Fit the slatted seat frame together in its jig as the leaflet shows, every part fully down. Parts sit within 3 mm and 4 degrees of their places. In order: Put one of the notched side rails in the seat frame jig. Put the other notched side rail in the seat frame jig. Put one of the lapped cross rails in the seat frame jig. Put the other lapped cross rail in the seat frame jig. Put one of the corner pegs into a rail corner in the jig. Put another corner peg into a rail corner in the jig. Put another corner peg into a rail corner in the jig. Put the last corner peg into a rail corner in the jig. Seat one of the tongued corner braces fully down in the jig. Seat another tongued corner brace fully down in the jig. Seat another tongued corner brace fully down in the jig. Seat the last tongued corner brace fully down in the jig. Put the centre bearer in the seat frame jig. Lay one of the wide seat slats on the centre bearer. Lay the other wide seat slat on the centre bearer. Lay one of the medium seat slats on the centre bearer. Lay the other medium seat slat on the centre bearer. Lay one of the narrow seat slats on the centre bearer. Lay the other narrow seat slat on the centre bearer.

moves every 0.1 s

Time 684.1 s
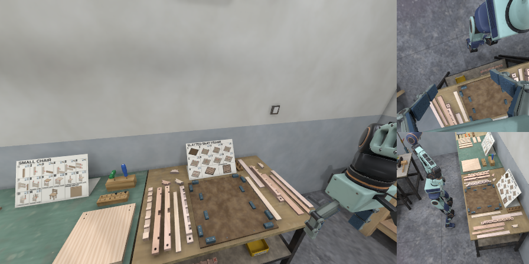C524 R594602308499600500401499484138e534510248 E491524

hold
B500499500
B502496501
B504491501
B505486502
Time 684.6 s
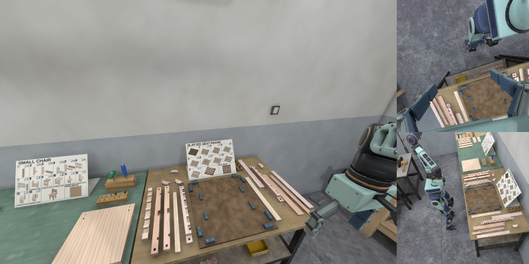C524 R594602308499600500401499484138e535510249 E491524

B506482503
B508478503
B510475503
B512472504
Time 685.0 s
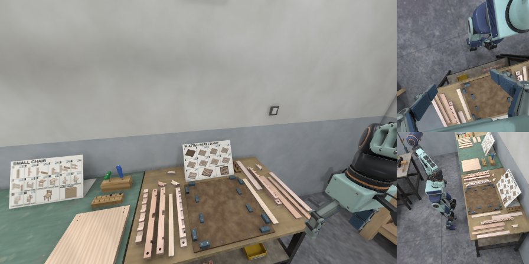C524 R594602308499600500401499484138e534510248 E491524

B512469505
B513466505
B514465505
B514464505
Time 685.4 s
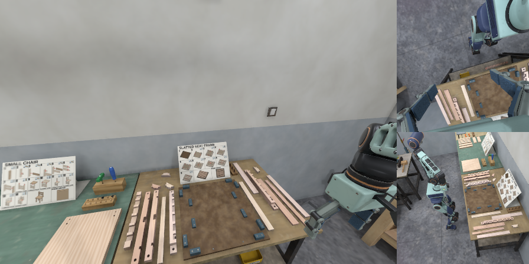C524 R594602308499600500401499484138e534510248 E491524

B514463505
B515461506
B515462506
B514463505
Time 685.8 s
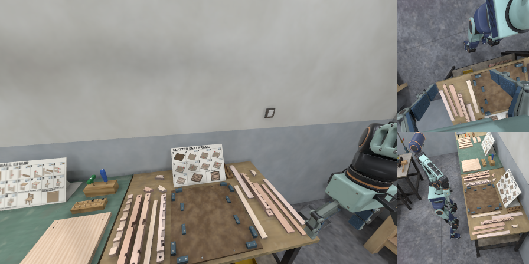C524 R594602308499600500401499484138e534510248 E491524

B514465505
B513467505
B512468505
B511471504
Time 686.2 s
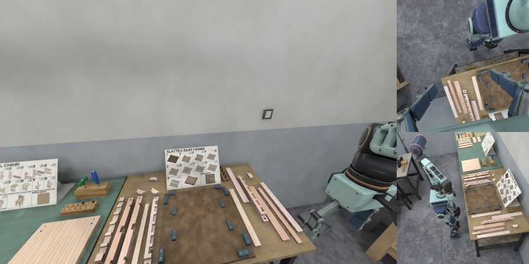C524 R594602308499600500401499484138e534510248 E491524

B510475503
B509478503
B507481503
B505486502
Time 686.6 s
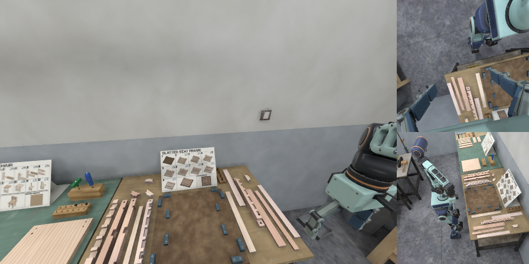C524 R594602308499600500401499484138e534510248 E491524

B504491501
B502495501
hold
hold
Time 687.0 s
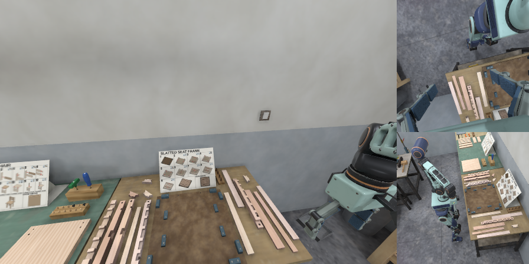C524 R594602308499600500401499484138e534510248 E491524

hold
hold
hold
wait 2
R500504500e500504500
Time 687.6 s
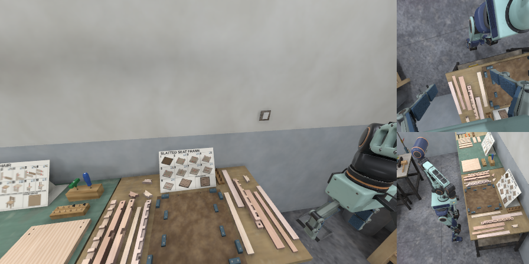C524 R594602308499600500401499484138e534510248 E491524

R500512500e500512500
R500520500e500519500
R500525500e500521501
R500525500e500521501
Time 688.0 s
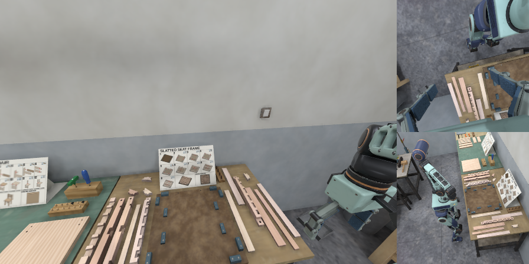C524 R594603308499600500401499484138e534510249 E491524

R500523500e500521500
R500522500e500521500
R500519500e500521499
R500513500e499521497
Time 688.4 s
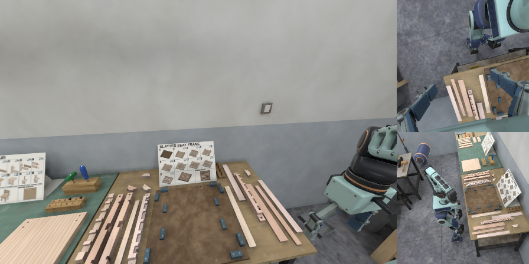C524 R594604308499600500401499484138e534510249 E491524

R500506500
hold
hold
hold
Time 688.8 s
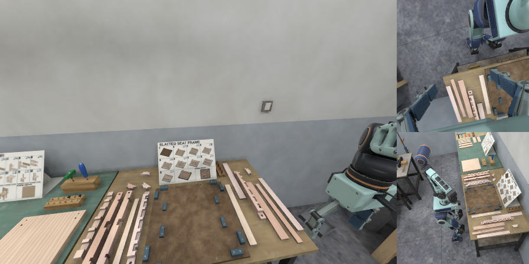C524 R594602308499600500401499484138e534510248 E491524

hold
hold
hold
Re495500505
hold
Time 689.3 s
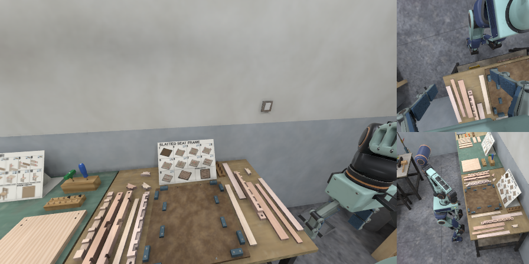C524 R594602308499600500401499484138e533510249 E491524

Re494499507
hold
R497502502500498500460e496499505
R489506508500495500460
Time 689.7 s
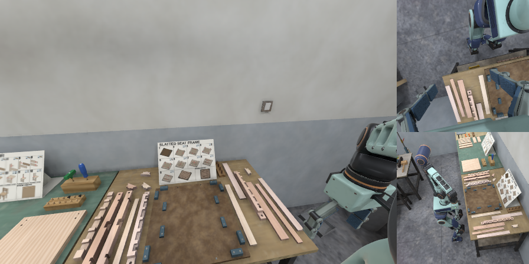C524 R593602309499600500402499482136e531510251 E491524

R480512514500491500460
R469518523500485500460
R462521528500481500460
R460522530500480500460
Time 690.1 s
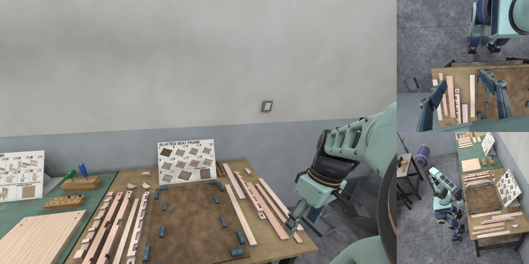C524 R581609317500600499407500463093e531510252 E491524

R460523530501480500460
R460523530501480501462
R459522529501480501500
R457522528501478501500
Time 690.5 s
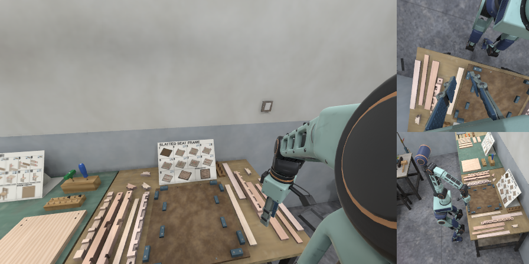C524 R561620331500600499425499433041e532510259 E491524

R455520526501477500500
R454518523501476500500
R452516520501475501500
R450515518500474501500
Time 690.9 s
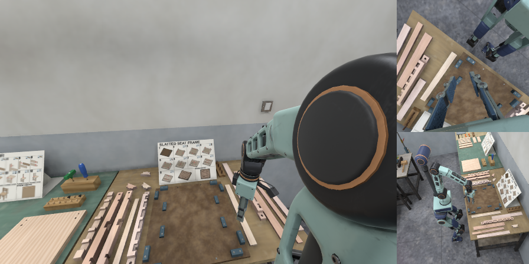C524 R541628341500600499454500411041e531510267 E491524

R449513516500473501500
R447512514501472501500
R447511512501472501500
R447510511501472501500
